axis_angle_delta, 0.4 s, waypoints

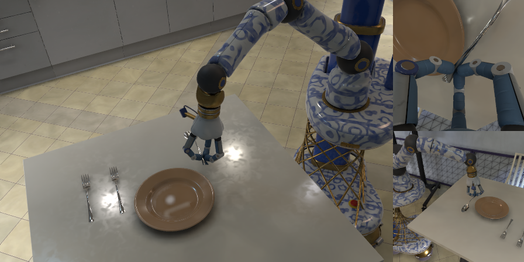R 538 -357 98, 17 -7 -98, -60 78 -16, 4, tips 0 -15 132, 6 4 132, -7 5 132. Camera 1273 -54 879, -70 -31 -65, -34 94 -7

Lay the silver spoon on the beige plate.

position: 11.3 1.9 -1.7; rotation: -0.39 -0.32 0.86 15.5; gripper: 0.0; thumb: 0.0 0.4 -0.2; index: -0.4 -0.3 -0.3; middle: 0.5 -0.4 -0.3
